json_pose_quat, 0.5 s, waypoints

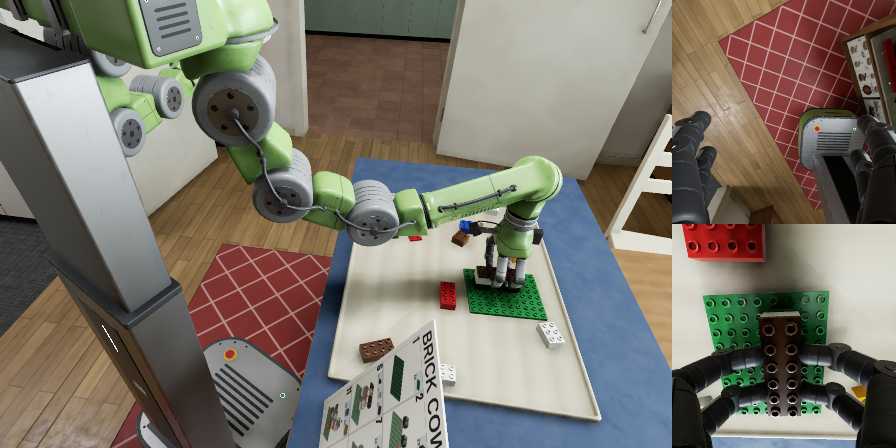R 416 -584 910, -2 -1 -100, 88 48 -2, 26, tips 17 -23 130, 18 19 129, -18 20 129, -18 -22 130. L 490 358 997, 0 0 -100, 0 -100 0, 126, tips 18 74 147, 18 -74 147, -18 -74 147, -18 74 147. Base. Camera -299 -654 1580, 62 44 -65, 59 -81 1
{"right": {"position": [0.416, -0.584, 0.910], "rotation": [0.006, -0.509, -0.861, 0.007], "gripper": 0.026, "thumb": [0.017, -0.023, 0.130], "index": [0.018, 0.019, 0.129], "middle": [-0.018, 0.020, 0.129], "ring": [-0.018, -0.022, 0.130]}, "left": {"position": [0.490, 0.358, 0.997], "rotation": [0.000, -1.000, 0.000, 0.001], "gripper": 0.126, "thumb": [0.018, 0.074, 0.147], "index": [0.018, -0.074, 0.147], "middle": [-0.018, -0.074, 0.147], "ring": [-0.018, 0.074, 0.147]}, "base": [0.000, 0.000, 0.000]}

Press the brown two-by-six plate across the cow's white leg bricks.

{"right": {"position": [0.415, -0.584, 0.906], "rotation": [0.009, -0.508, -0.861, 0.005], "gripper": 0.093, "thumb": [0.017, -0.062, 0.148], "index": [0.018, 0.061, 0.149], "middle": [-0.018, 0.061, 0.149], "ring": [-0.018, -0.062, 0.149]}, "left": {"position": [0.490, 0.359, 0.997]}}
